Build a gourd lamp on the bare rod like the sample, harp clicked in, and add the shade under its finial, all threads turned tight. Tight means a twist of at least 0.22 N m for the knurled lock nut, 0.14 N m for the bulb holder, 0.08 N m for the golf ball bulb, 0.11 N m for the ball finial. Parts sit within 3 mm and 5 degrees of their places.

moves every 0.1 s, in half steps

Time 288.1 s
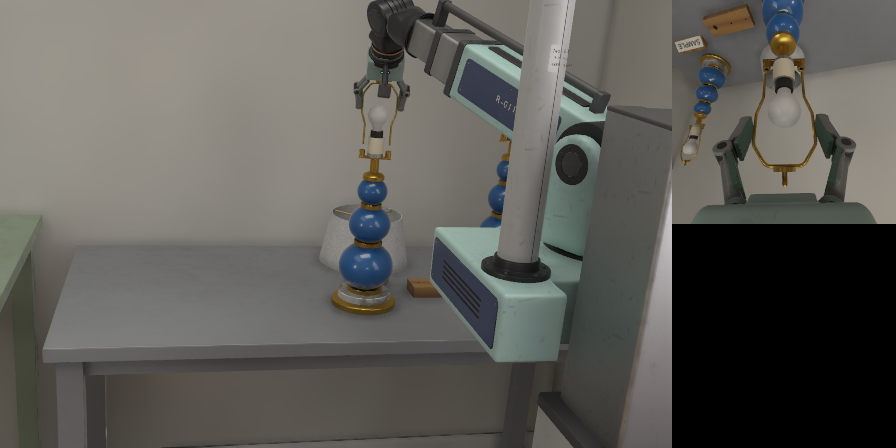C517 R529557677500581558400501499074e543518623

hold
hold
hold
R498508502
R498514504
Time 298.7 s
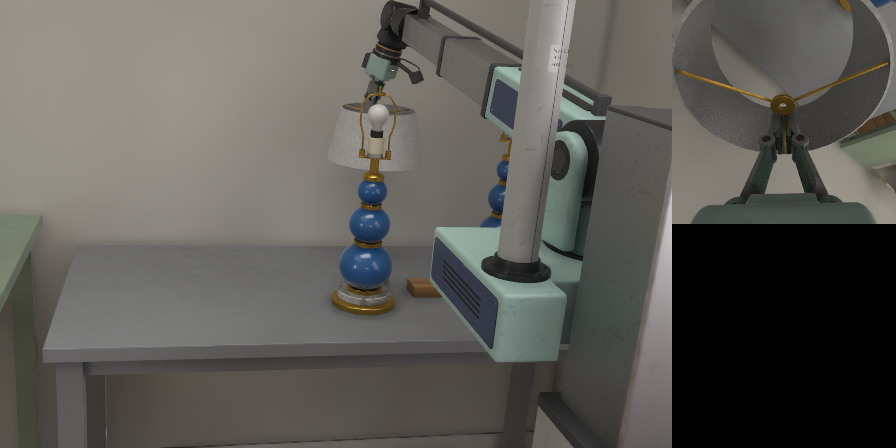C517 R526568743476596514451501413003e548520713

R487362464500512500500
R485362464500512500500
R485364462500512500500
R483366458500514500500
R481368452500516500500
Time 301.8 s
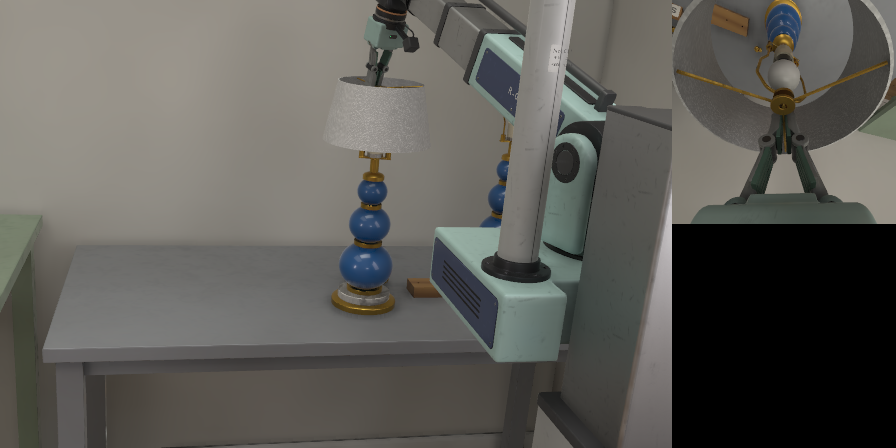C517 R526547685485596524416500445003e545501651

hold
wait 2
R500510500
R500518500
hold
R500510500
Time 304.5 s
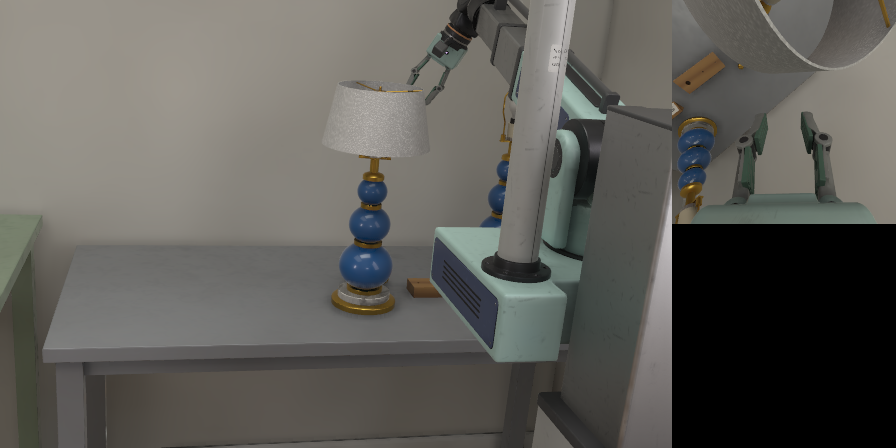C517 R554557713453587516419450531042e582511678

R543654549455556527500
R533660539455550523500
R525664529458546521500
R518668520458542519500
R512670512458540517500
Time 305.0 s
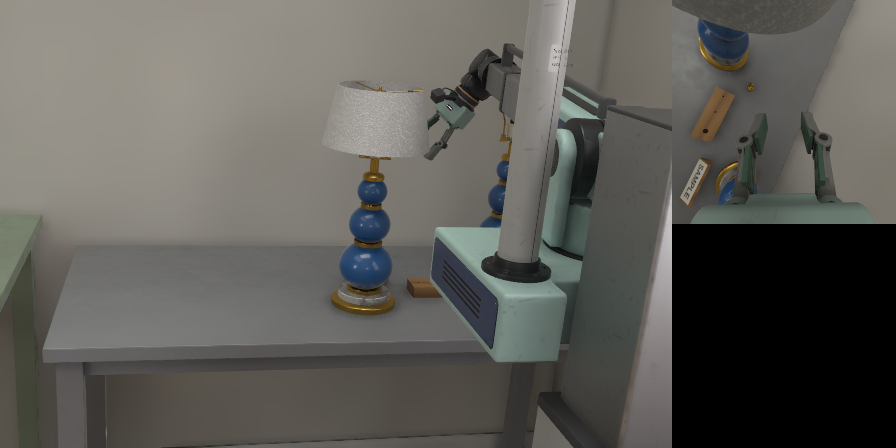C517 R560590720444582507444455570042e593541690

R506670506458536513500
R500670500458534511500
R492670496460532509500
R486670492460530507500
R478668487462526505500
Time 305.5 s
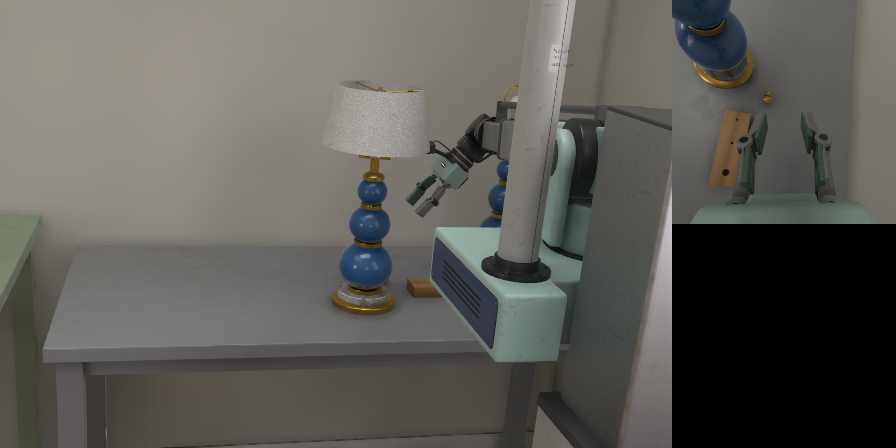C517 R559625719438578498466476591042e596573696

R470664483464524503500
R462656481466520501500
R456642479470516499500
R456614483476510497500
R462582485482506498500
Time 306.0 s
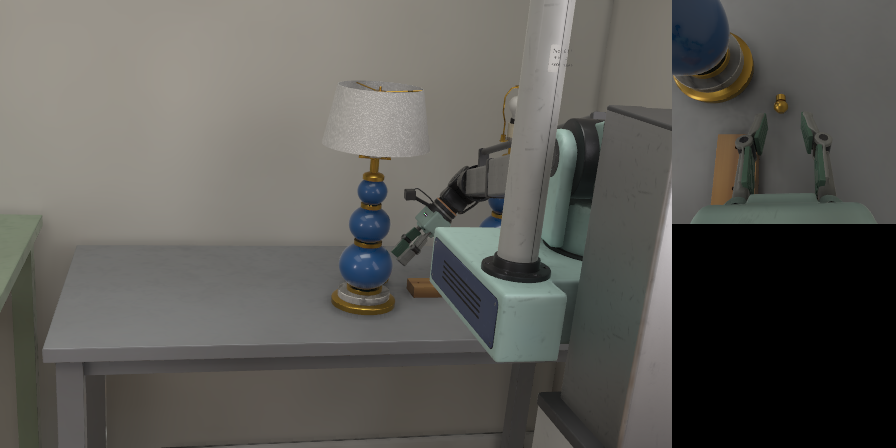C517 R551654716437577488478497597042e590601699

R474548491
R486522496
hold
hold
hold
R486518496
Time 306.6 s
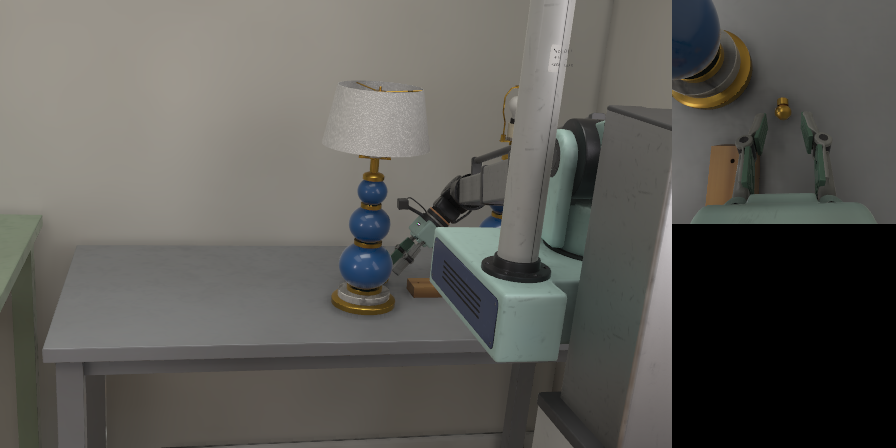C517 R548658715437577486478500598042e587606699

R472534491
R466542491
R468536493
R478524495
hold
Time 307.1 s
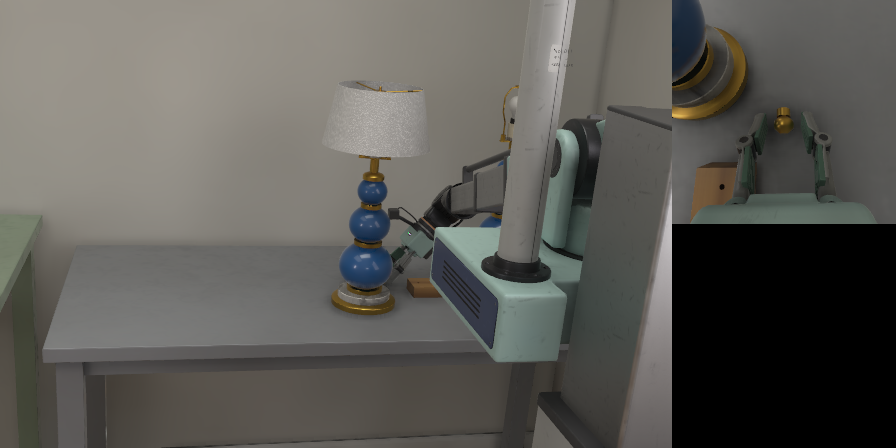C517 R543664713437577486478500598042e582612698

hold
hold
R500500500500500500460
R500500500500500500460
R500500500500500500460
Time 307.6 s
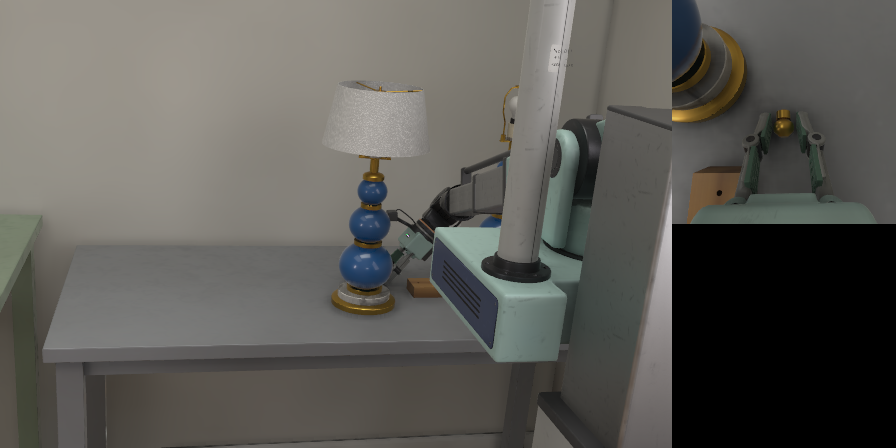C517 R543665713437577486478500598024e582613698

R500500500500500500469
hold
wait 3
R500482500
R500462500
R502434504502500500500
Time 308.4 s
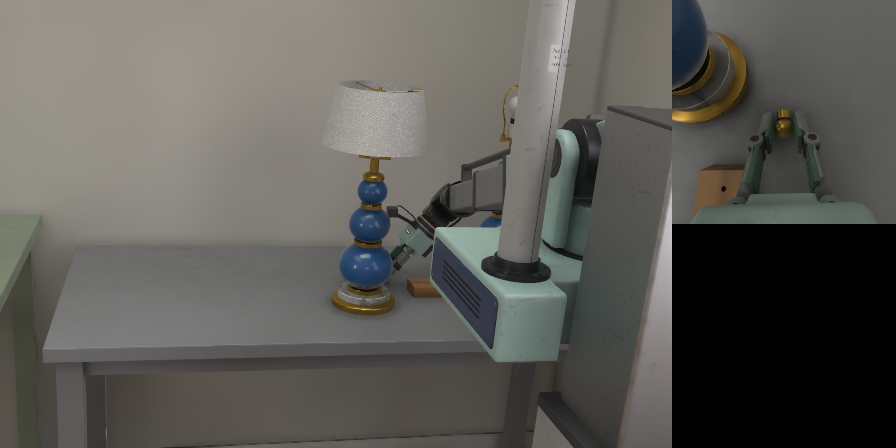C517 R542662713437577486478500598024e582611698

R502414510506498500500
R501386524512498502500
R499362536516498502500
R499344548520500504500
R499336552522500505500
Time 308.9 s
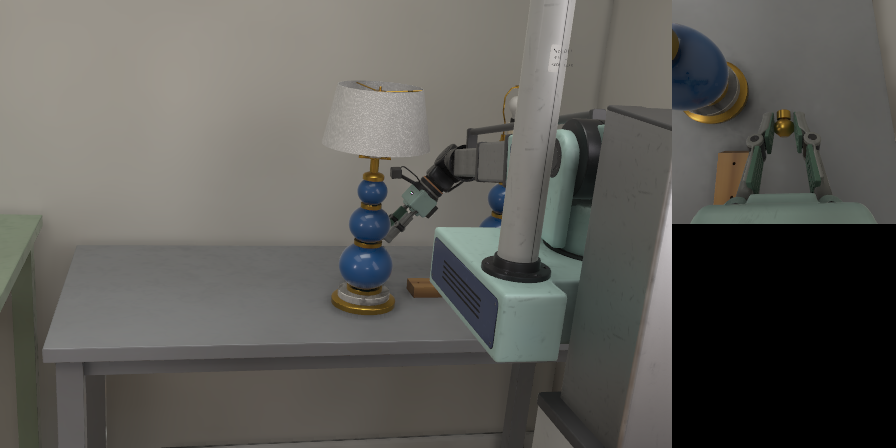C517 R543636720436577493478490597024e582590699

R499332550524500505500
R497330548524498503500
R495328542528494499500
R495328536534490493500
R493326526538484487500
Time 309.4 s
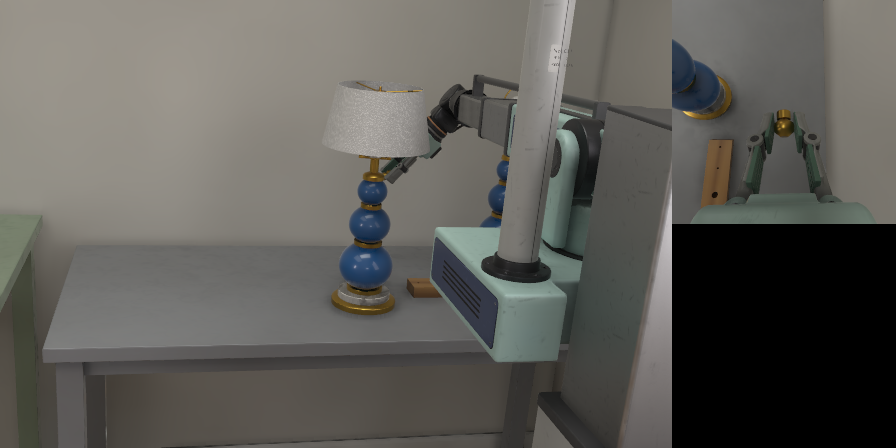C517 R542602729437578506474472592024e582560701

R492326516542480483500
R490326506547476477500
R488326492549472473500
R487328476553468467500
R485334460555466463500
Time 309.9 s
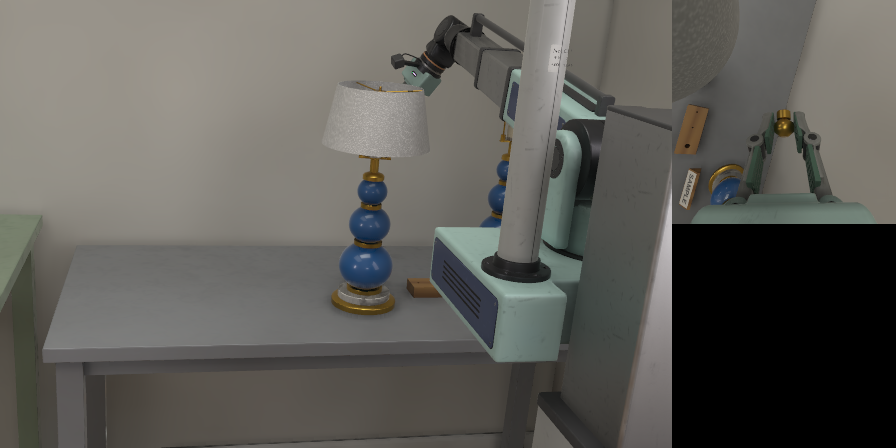C517 R540566728449583523451450572024e575526693

R479342438555462457500
R478354417557458451500
R474370393557454447500
R473390375557452443500
R469418357553450439500
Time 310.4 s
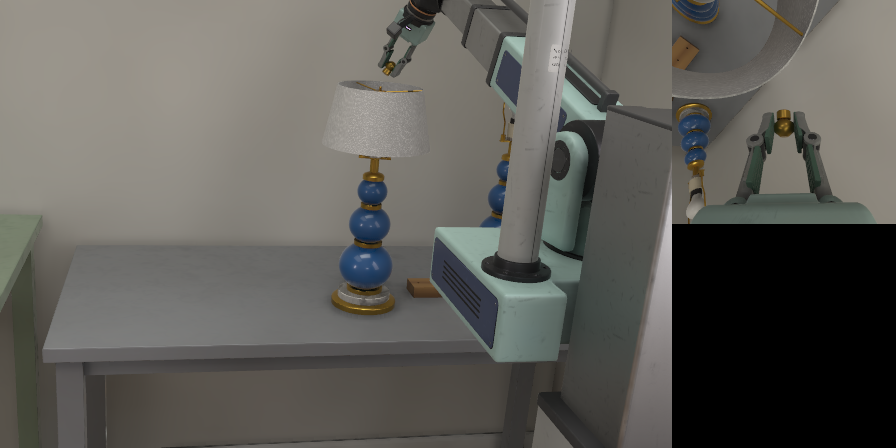C517 R535538709468584544417453530024e562501665

R470444347551448437500
R470480345545448437500
R473508355537450437500
R481532390527458445500
R486542428517470456500
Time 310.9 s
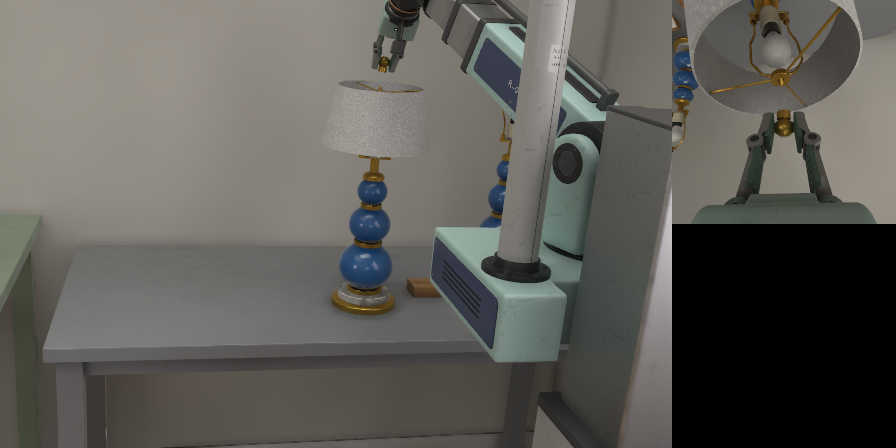C517 R530537680485579560401490489024e551501628

R493534464509482472500
R496520484
hold
hold
hold
R500508500498500500500
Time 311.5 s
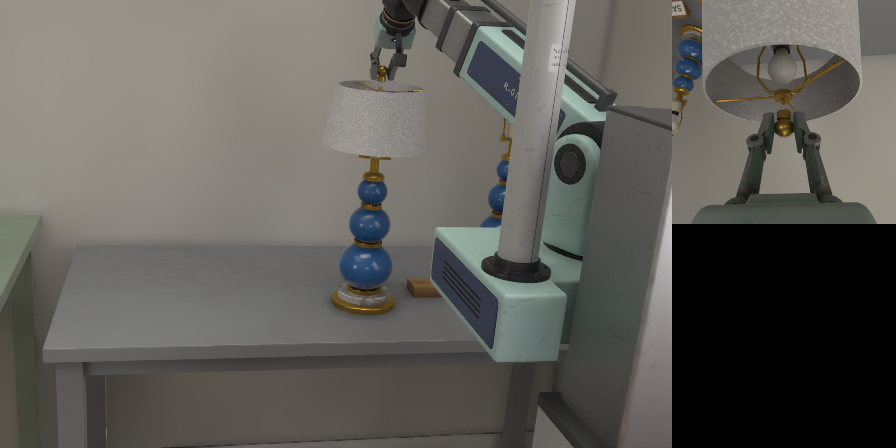C517 R529540677489578561401499484024e548506623

R500516502496500500500
R500522502
R500522502
R500514500
hold
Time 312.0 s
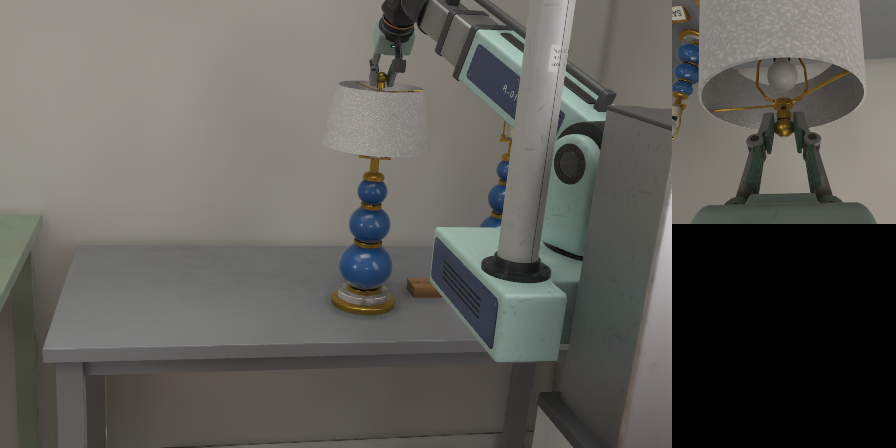C517 R529544677489579560401499483024e548508624

hold
R500500500
hold
hold
R500502500
R500504500
R500506500
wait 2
R500506500498500500511
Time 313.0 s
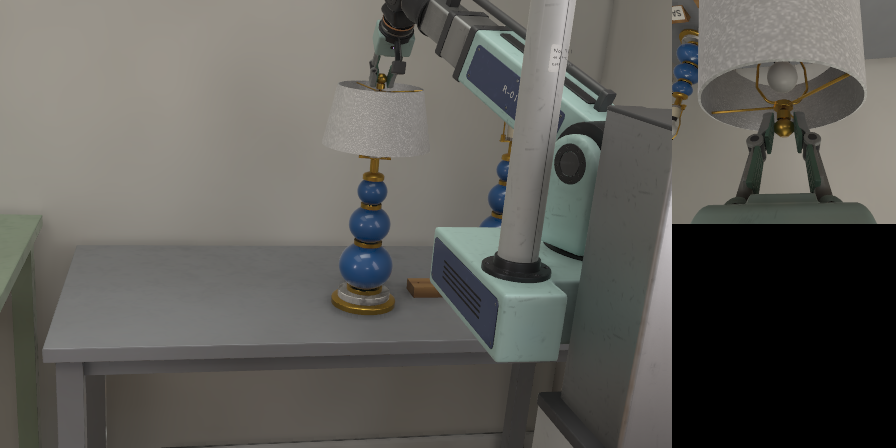C517 R529544677489579560401499484024e548509623

hold
hold
hold
R500498500492500498500
R500498502480500496500
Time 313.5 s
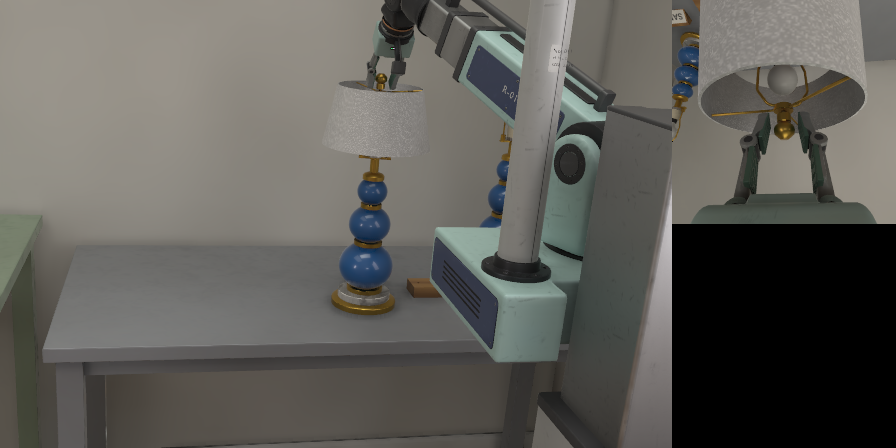C517 R529545677490581558401499484035e548509624

R500494504462500493500
R500494506444498491500
R500492508434494486500
R498492508430488484500
R498492508434486486500
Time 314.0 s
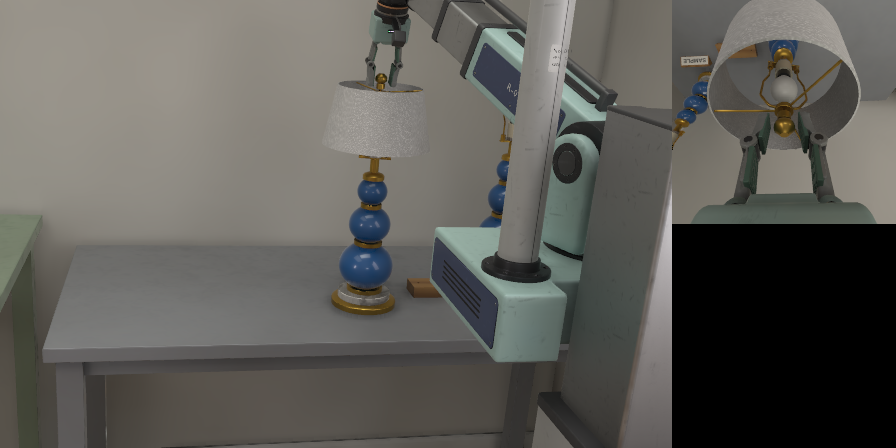C517 R529544678496597523402501480035e543499643

R500494506444488489500
R500496504458492493500
hold
R500500500490498498465
hold
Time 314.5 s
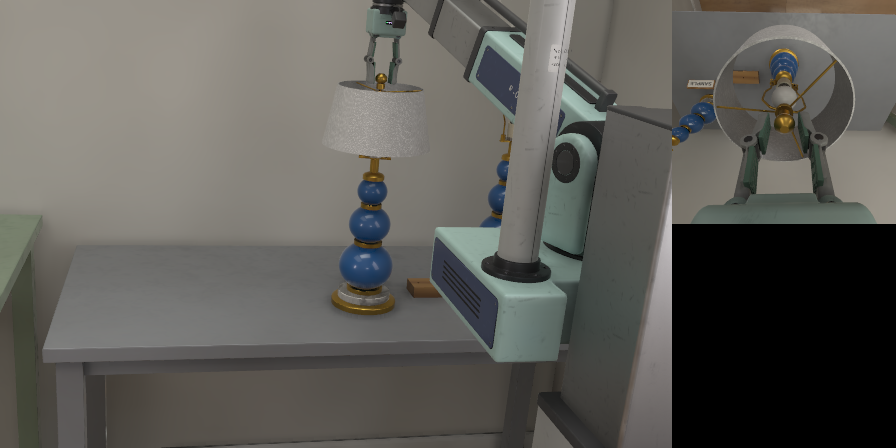C517 R529543679500600500403500475035e540495658

hold
hold
hold
hold
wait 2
R500502502500544500500
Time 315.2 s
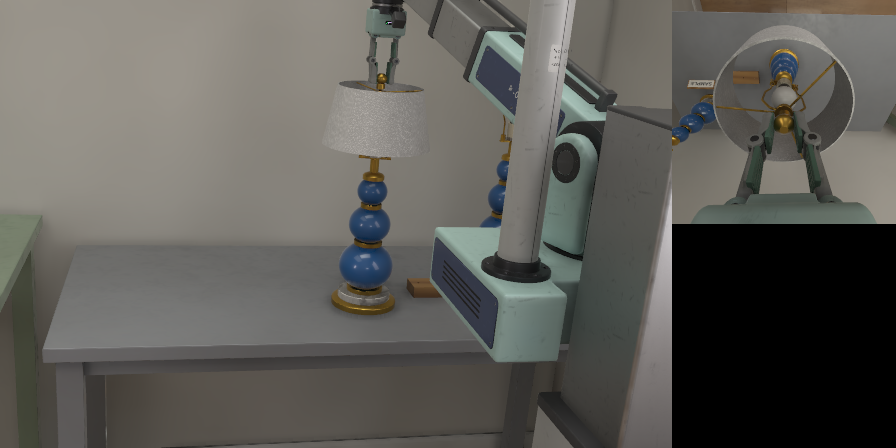C517 R529543679500600500403500476024e540495658

R500502502500586500500
R500502502500620500500
R500502500500632500500
R500502500500636500500
R500502500500638500500
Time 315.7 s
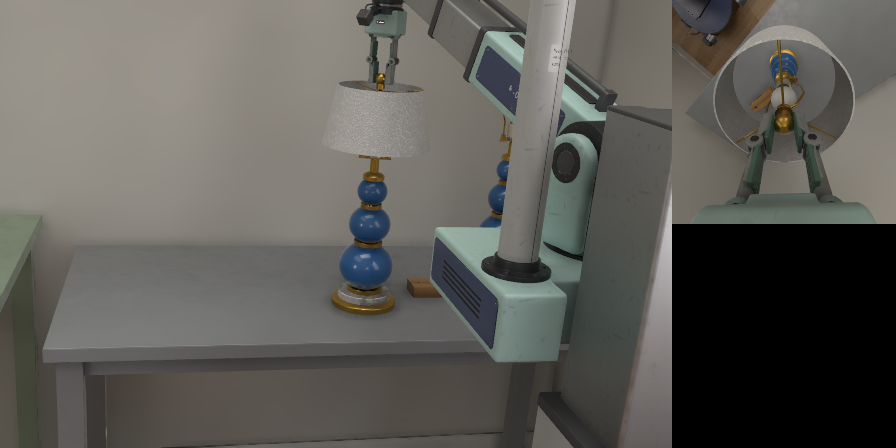C517 R529543679500600500417500555024e540495659

R500502502500638500500
R500502502500638500500
R500502502500638500500
R500502502500638500500
R500502502502638500500
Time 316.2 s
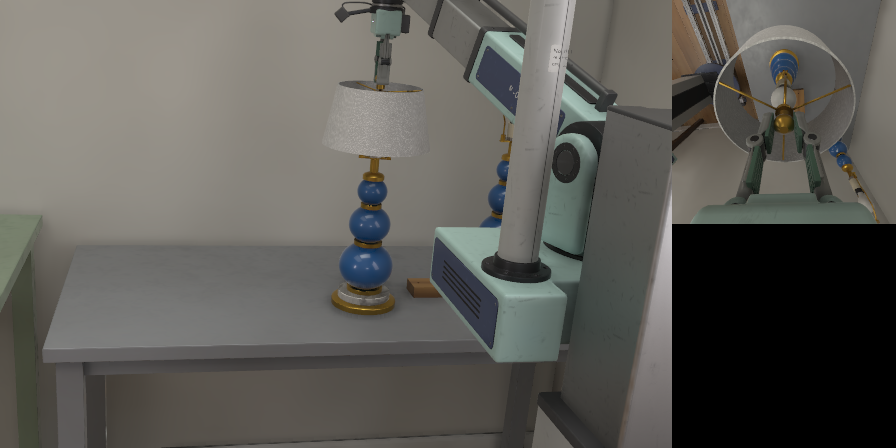C517 R529543679500600499498501600024e540496659

R500502502502638500500
R500502502502638500500
R500502502500630500500
R500502502500594500500
R500502502500554500500
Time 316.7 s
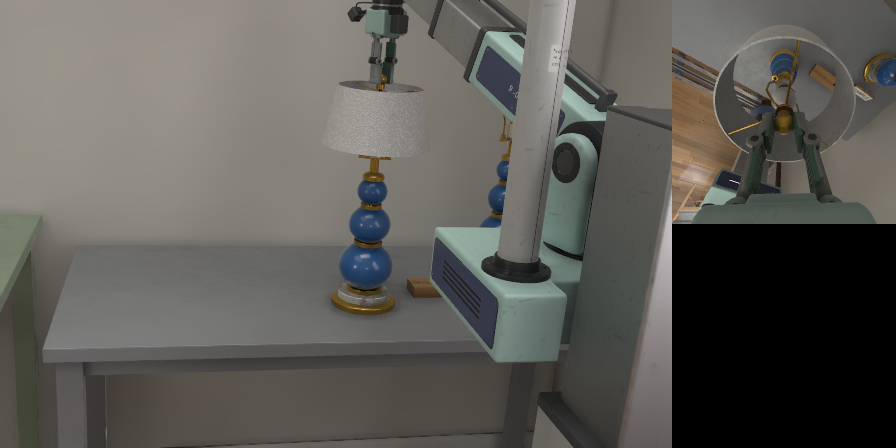C517 R529543679500600499574500568024e540496659

hold
hold
hold
hold
R500502502502498500510
hold
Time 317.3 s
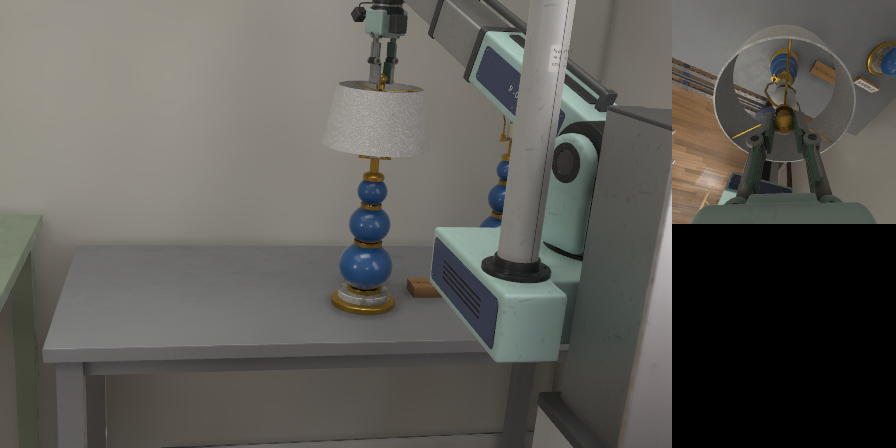C517 R529543679500600500578500563024e540496659

hold
R500500500
R500498498500474500500
R500500500500430500500
R500500500500390500500
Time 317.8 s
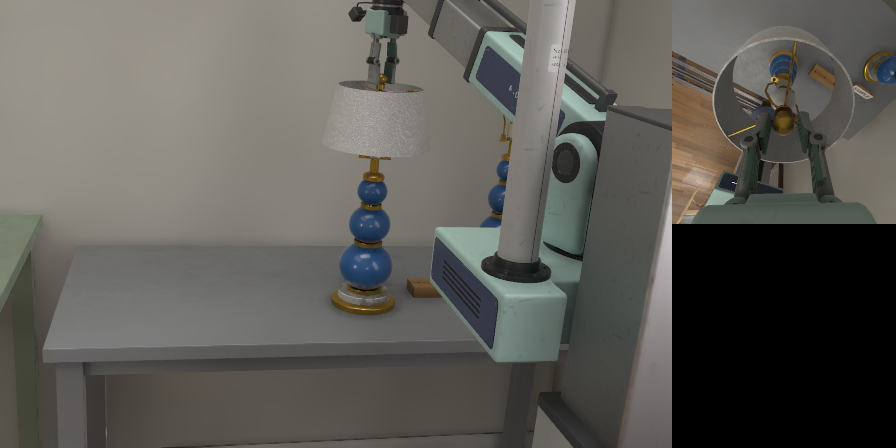C517 R529543679500600500568500573034e540496658

R500500500500366500500
R500500500500356500500
R500500500500352500500
R500500500500352500500
R500500500500352500500
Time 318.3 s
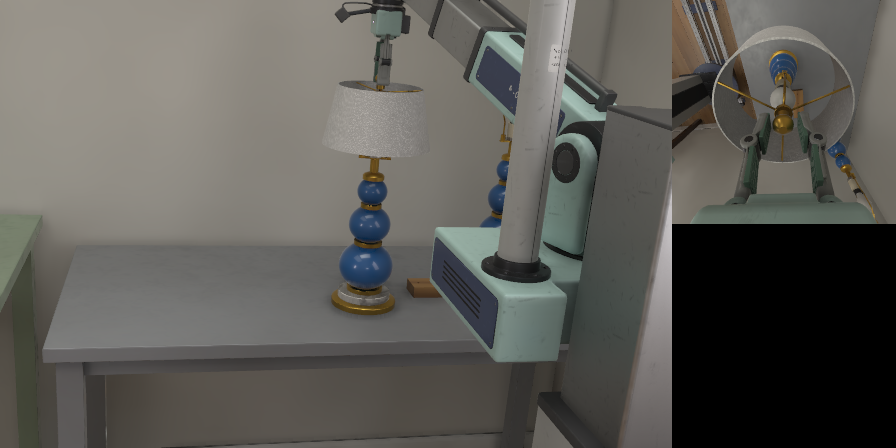C517 R529543679500600500478500597034e540496659

R500500500500350500500
R500500500500350500500
R500500500500350500500
R500500500500352500500
R500500500500352500500
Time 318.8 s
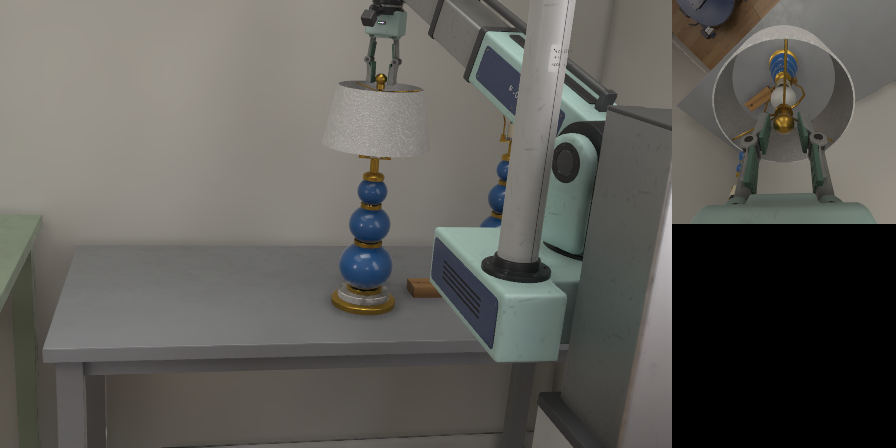C517 R529543679500600500404500529034e540496659

R500500500500352500500
R500500500500350500500
R500500500500350500500
R500500500500350500500
R500500500500350500500
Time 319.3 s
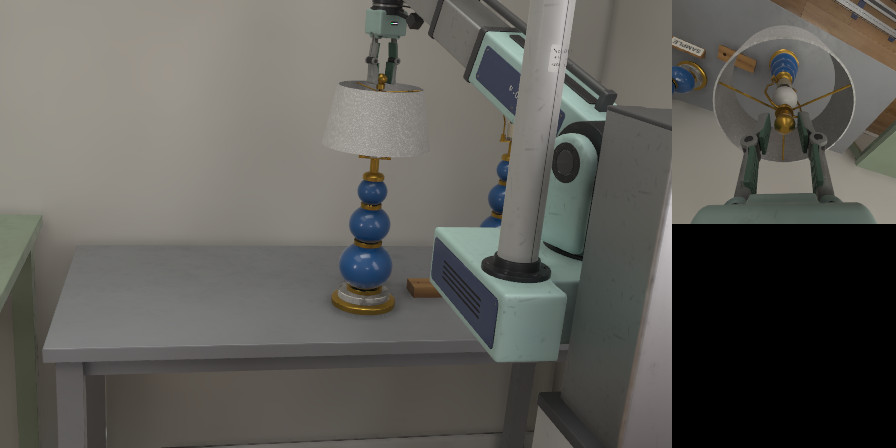C517 R529543679500600500427500432034e540496659

R500500500500352500500
R500500500500352500500
R500500500500352500500
R500500500500350500500
R500500500500350500500
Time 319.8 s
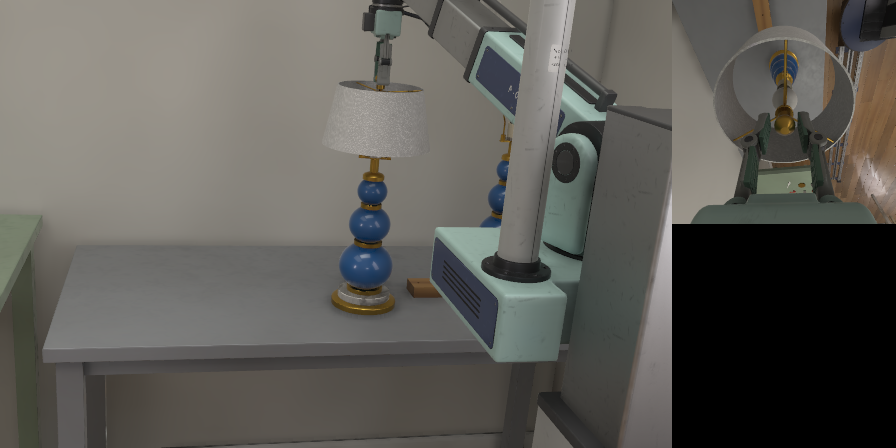C517 R529543679500600500521500402034e540496659

R500500500500350500500
R500500500500352502500
R500500500500352502500
R500500500500352502500
R500500500500350500500
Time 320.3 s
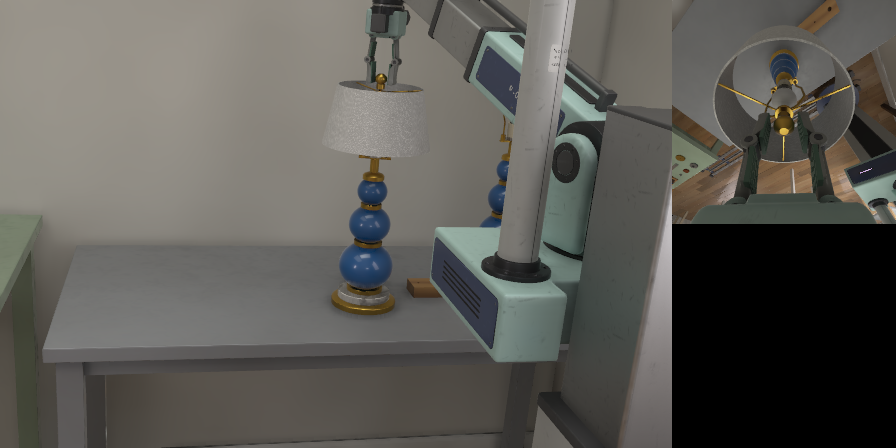C517 R529543679500600500595500469034e540496659

R500500500500376500500
R500500500500420500500
R500500500500462500466
hold
hold
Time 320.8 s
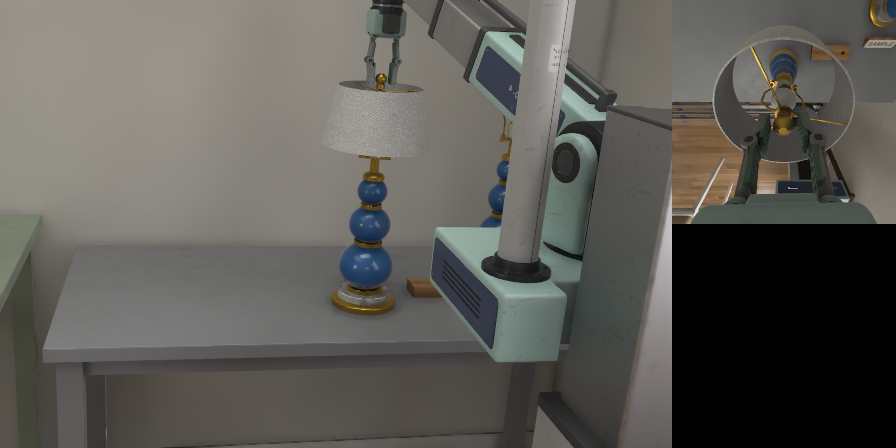C517 R529543679500600500597500524034e540496659

hold
hold
hold
hold
hold
R500500500500546500500
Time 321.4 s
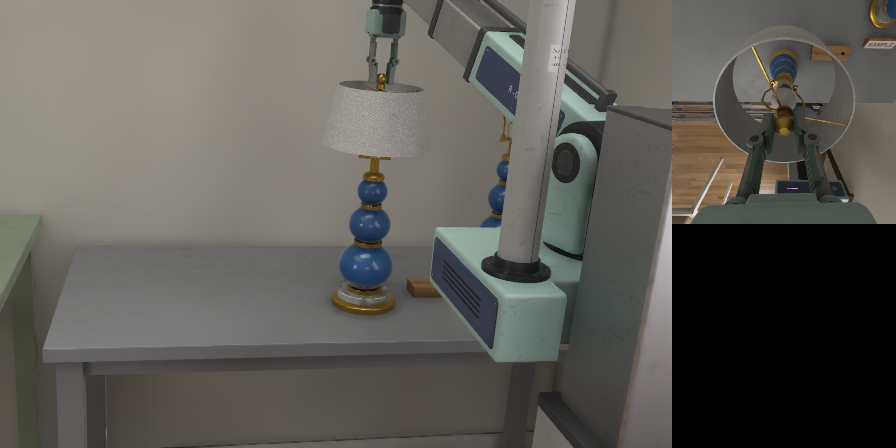C517 R529543679500600500597500524024e540496659

R500500500500592500500
R500500500500628500500
R500500500500642500500
R500500500500648500500
R500500500500648500500
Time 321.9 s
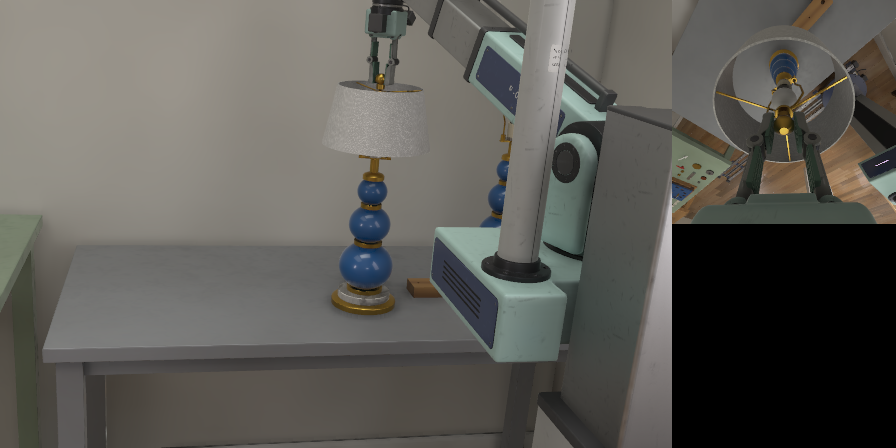C517 R529543679500600500579500439024e540496659

R500500500500648500500
R500500500500648500500
R500500500500650500500
R500500502500650500500
R498500502500650500500
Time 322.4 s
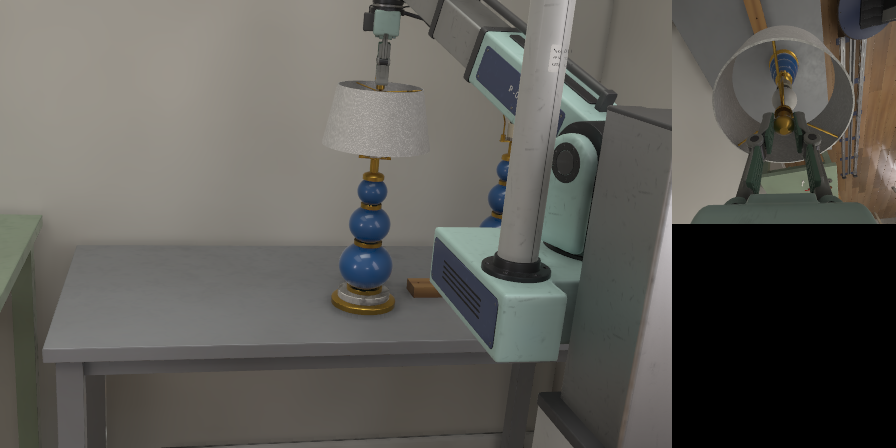C517 R529543679500600500488500401024e540496659

R498500502500650498500
R498500502500650498500
R500500502500650500500
R500500502500648500500
R500500502502648500500
